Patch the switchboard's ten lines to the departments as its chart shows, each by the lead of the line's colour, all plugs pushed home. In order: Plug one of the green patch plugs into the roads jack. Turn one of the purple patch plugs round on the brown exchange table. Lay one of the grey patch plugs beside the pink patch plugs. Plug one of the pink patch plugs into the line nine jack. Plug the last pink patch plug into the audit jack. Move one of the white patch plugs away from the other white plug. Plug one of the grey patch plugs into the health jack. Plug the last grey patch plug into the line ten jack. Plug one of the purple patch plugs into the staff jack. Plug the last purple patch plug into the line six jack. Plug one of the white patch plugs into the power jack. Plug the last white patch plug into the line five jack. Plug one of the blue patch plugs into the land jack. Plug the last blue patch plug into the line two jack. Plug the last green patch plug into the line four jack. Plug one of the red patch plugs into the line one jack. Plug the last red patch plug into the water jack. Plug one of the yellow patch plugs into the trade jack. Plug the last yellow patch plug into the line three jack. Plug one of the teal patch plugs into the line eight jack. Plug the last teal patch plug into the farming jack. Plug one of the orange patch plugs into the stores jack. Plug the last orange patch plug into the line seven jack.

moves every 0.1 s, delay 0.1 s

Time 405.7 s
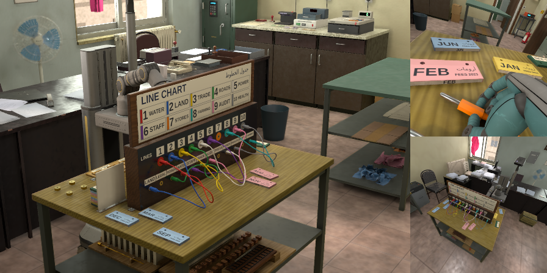C519 R476737907478588542589500546003t515527589i516549591m506537560e428646920

R500496499t504526483i506476481m500500497
R499491497
R498485496500501500500m500500497
R498477495500502499500t503525482i506476480
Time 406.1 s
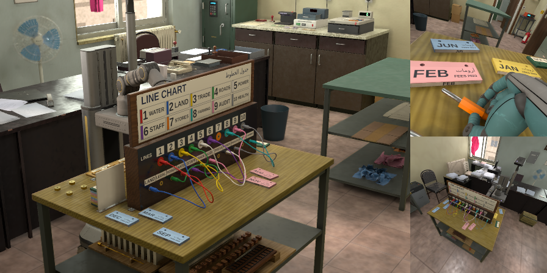C519 R476734906479588542589500546002t515528590i515549591m506537557e427644920

R498469495501504498500
R499459496501506497500m500500498
R499452498502508496500
R500446500503509495500
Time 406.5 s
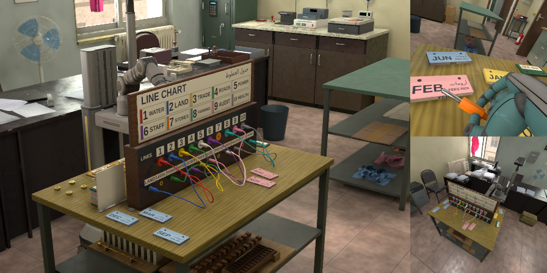C519 R476721905484589544592497540002t515529590i515549591m506537555e424636923

R500442502503510494500m500501498e478468517
R500439503503511493500
R500439503503511493500
R500439503504511493500
